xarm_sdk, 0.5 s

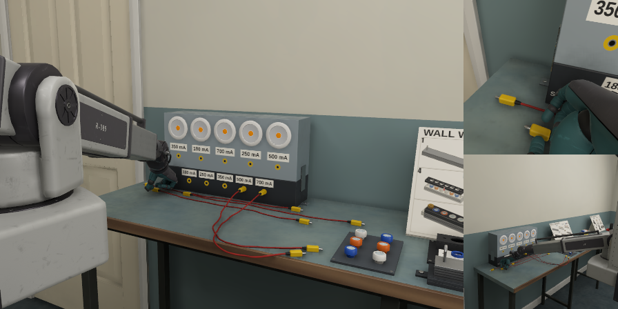R 736 429 829, -2 50 -87, 100 2 -1, 7, tips 17 29 104, 18 66 104, 6 36 86, -8 31 78, -18 33 70. Base. Camera -220 -567 1205, 81 56 -18, 57 -82 1
arm.set_servo_cartesian([736.3, 429.3, 829.1, -179.5, -30.0, 90.8])
arm.set_gripper_position(66)
arm.move_thumb(17.4, 29.2, 104.0)
arm.move_index(18.1, 66.5, 104.4)
arm.move_middle(6.0, 36.4, 86.3)
arm.move_ring(-8.4, 31.2, 78.1)
arm.move_little(-18.4, 32.7, 69.8)
base.move(0.0, 0.0, 0.0)

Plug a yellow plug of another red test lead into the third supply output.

arm.set_servo_cartesian([737.5, 429.1, 818.7, -179.6, -29.9, 90.8])
arm.set_gripper_position(54)
arm.move_thumb(17.4, 30.1, 103.3)
arm.move_index(18.1, 65.7, 104.8)
arm.move_middle(6.1, 36.3, 87.6)
arm.move_ring(-9.4, 31.1, 78.1)
arm.move_little(-18.2, 33.0, 70.2)
base.move(-0.1, 0.0, 0.0)
